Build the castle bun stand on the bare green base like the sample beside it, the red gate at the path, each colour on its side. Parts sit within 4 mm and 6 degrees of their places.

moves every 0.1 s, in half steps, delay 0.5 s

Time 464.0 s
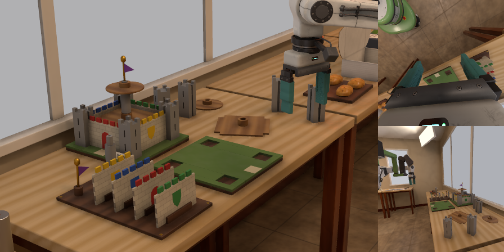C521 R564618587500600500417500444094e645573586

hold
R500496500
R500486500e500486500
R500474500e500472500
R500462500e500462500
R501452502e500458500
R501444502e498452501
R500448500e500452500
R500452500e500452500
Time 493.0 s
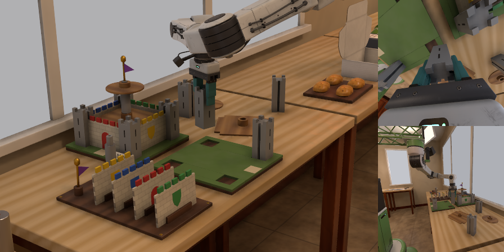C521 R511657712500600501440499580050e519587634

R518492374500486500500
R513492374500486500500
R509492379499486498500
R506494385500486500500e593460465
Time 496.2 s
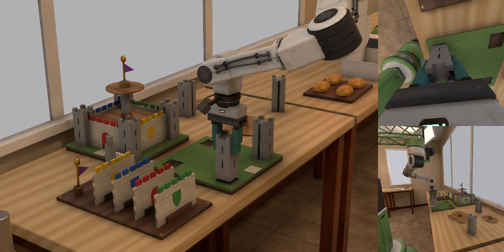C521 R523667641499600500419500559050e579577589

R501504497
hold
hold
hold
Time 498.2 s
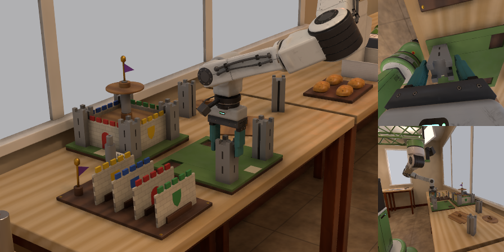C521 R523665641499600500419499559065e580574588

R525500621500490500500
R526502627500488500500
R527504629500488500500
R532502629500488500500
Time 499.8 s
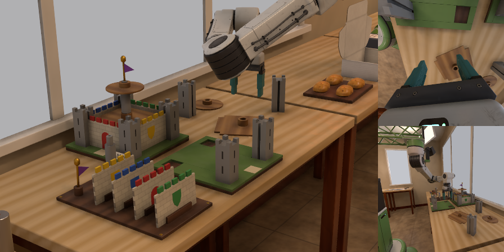C521 R545654727500600499407500536074e518603654

R560502618503488501500
R562502614502488499500e540502627
R559502609500490500500e544494617
R555500600503492501500e545490603
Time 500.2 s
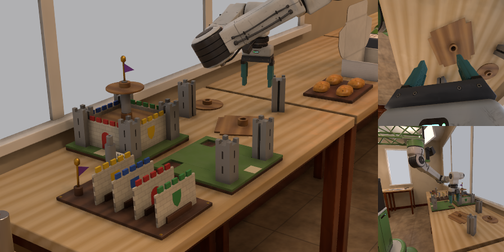C521 R556654753500600499404500529074e516605686

R545500578503494501500
R530500554502496499500
R514500529
hold
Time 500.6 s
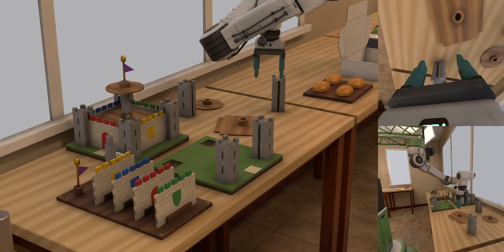C521 R567655775500600499402500522074e522607707

R498498501
hold
hold
hold
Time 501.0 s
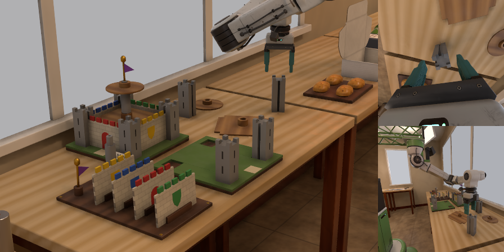C521 R578655793500600499401500517074e531605726

hold
R497514504500492500500
R497530506500484500500
R500540504500488500500
R501544502
R500546500501498502500
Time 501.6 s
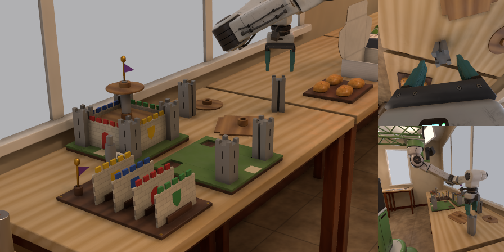C521 R578655793500600500401500517074e531605726

R500546500
R500544500500500500500e506512494
R500536500
R500520500
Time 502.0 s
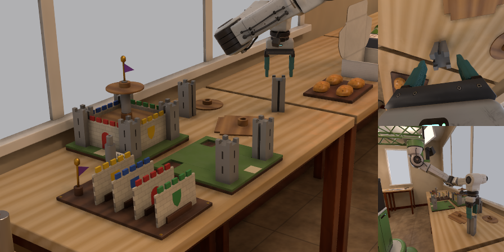C521 R577663794500600500400500509074e533609724

hold
hold
R500498500500500500466
hold
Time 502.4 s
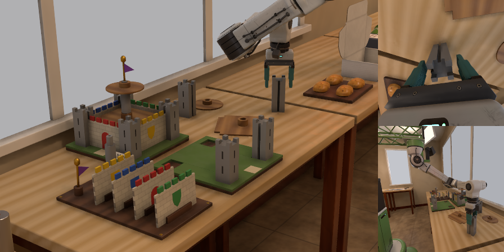C521 R577672794500600500400500509074e535612723

hold
hold
hold
hold
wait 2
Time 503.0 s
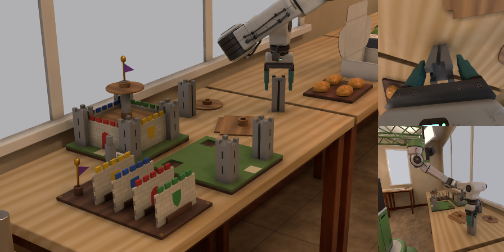C521 R577673794500600500400500509071e535612723

hold
hold
R500488500
R498474496
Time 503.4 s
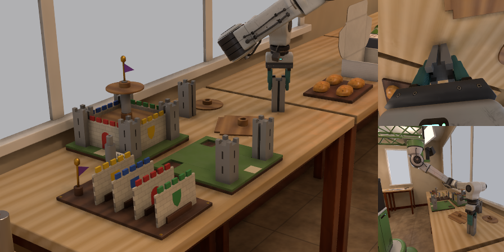C521 R577673794500600500400500509050e535612723

R491460487500502500500
R480456472500506500500
R459456445500510500500
R440460419500514500500e444486419
R429466404500516500500e441482400
R427470399498518501500e447480390
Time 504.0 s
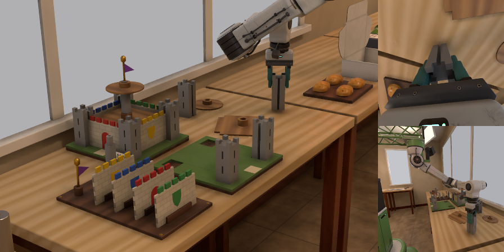C521 R576669793500600500400500509050e533611722

R423476396498520501500e454480382
R422480395497520499500e461476375
R419486394497520499500e470472370
R422490395500520500500e483468368
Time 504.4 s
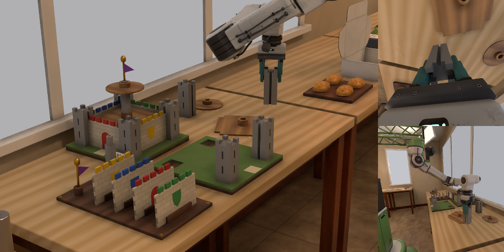C521 R565660778500600501402500519050e523608707

R422492395500518500500e492464368
R422492395498518501500
R422492395498520501500
R422492395500520500500
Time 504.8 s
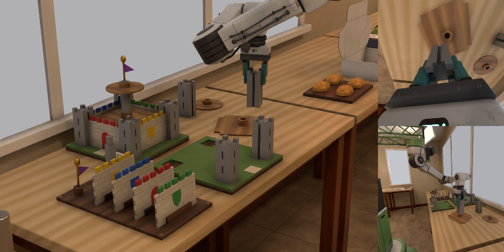C521 R549656756500600500405500533050e515603680

R423492396500518500500
R426496402498518501500
R439508417498516501500
R455520438500510500500
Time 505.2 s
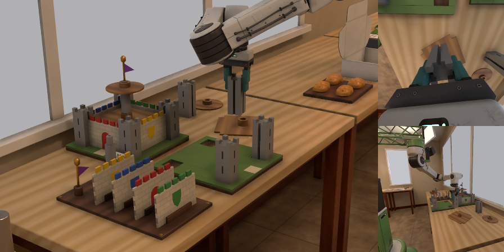C521 R534655736500600500410499544050e514598659

R475530466500506500500
R489534488
R497524499
hold
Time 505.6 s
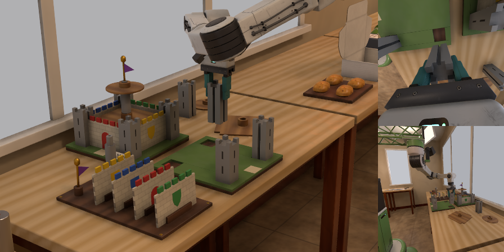C521 R517655712500600500418499557050e522588630

hold
hold
hold
hold
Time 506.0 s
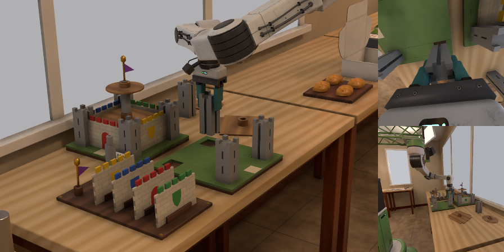C521 R513661708500600500419500559050e525589627

hold
R500500500
R500504500
R500506500
R500508500
R500510500
R502510499
R502510499
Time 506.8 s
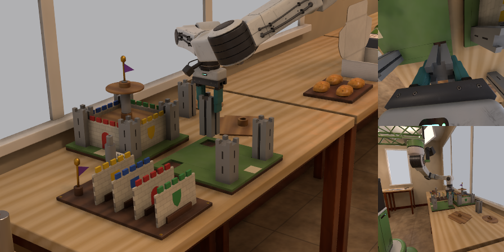C521 R513661708500600500419500559050e525590627

R500510500
R500510500
R500510500
R500510500e498498501
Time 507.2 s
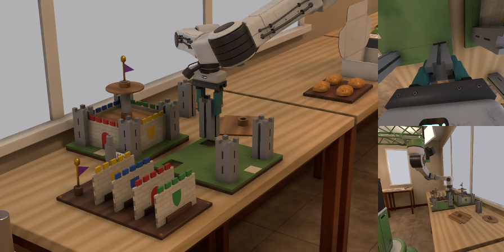C521 R513664708500600500419500559050e526591627

R500510500
R500510500
R502510499
R502510499
